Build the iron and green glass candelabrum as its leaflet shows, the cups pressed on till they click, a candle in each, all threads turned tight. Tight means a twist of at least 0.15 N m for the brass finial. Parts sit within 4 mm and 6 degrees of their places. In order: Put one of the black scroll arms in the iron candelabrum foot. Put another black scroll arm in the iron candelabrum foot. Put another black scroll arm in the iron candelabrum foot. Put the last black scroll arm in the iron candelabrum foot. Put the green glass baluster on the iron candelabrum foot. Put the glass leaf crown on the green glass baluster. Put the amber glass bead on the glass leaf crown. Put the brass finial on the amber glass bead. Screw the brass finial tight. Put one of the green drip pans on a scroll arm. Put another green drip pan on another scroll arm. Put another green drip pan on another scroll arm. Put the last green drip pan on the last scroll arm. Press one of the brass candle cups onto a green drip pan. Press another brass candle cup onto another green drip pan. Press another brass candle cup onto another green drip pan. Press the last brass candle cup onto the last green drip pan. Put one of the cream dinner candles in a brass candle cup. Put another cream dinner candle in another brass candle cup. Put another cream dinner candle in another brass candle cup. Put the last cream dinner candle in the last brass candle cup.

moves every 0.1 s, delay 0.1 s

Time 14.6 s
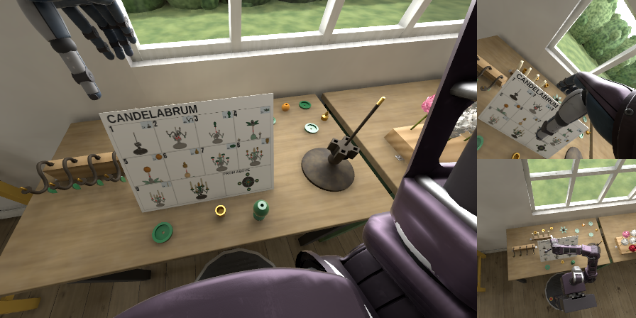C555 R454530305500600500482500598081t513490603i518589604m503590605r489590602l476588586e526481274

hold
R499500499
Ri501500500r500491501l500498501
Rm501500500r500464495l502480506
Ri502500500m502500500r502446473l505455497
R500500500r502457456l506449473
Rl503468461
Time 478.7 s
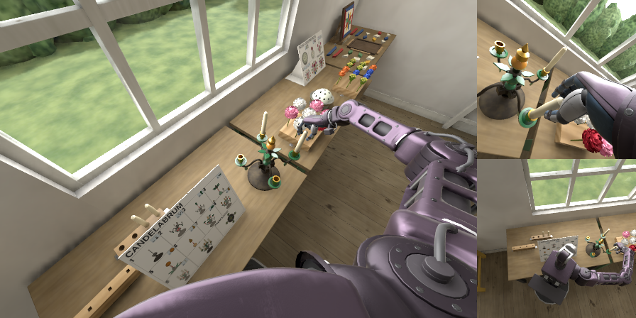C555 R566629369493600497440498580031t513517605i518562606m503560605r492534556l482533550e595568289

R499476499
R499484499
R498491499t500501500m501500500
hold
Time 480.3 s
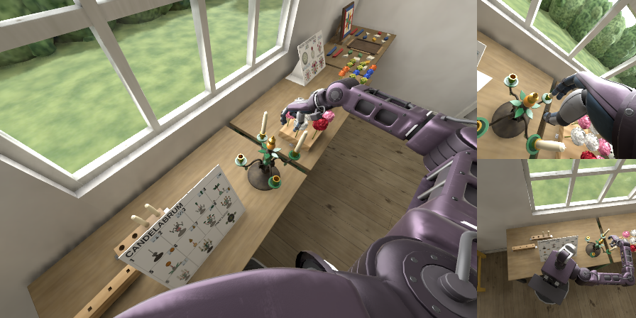C555 R545610362493600497435498576036t513515605i519564605m505563605r492534556l482533550e597560289

hold
hold
B499501503
B498504513
B496509528
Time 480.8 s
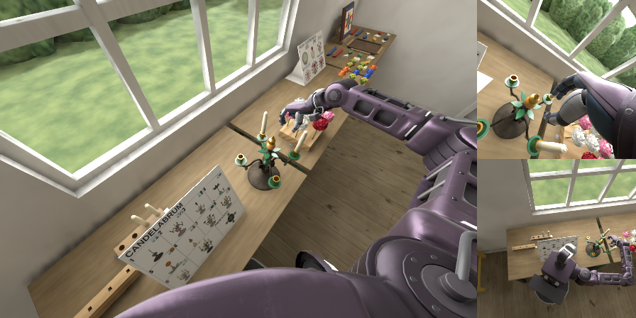C555 R544610361493600497435498576036t513515605i519564605m505563605r492534556l482533550e596561289

B493513543
B491517555
B490520564
B488522571
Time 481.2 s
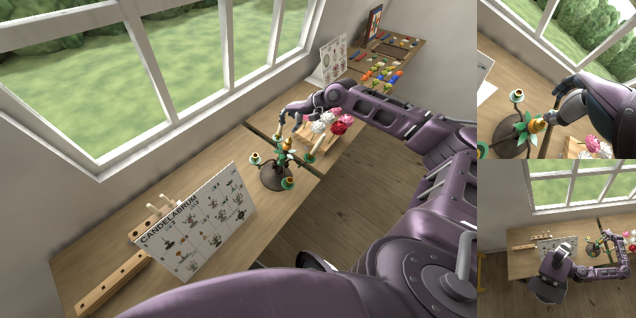C555 R544610361493600497435498576036t513515605i519564605m505563605r492534556l482533550e593561291

B487523575
B487523576
B488521572
B489520566
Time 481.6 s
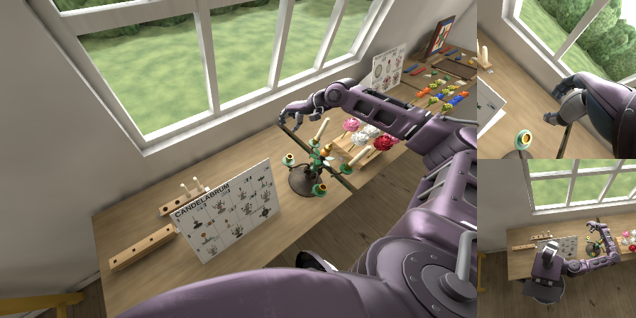C555 R544610361493600497435498576036t513515605i519564605m505563605r492534556l482533550e597561289

R500499499 B491517556
B493514545
B495509530
B497505515
